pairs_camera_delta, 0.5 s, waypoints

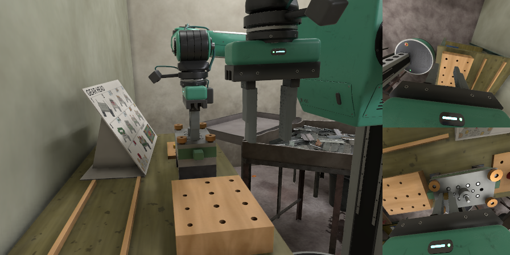R 9 17 643, 3 97 24, -11 -24 97, 12. L 107 6 361, 4 97 24, -99 6 -9, 39. Camera 1141, -4 -97 -24

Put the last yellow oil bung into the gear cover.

R: position x=+0 y=-8 z=-2 rotation rx=+0.1 ry=+0.0 rz=-0.1 grip=+13 | L: position x=+0 y=+0 z=+0 rotation rx=-0.1 ry=+0.0 rz=+0.0
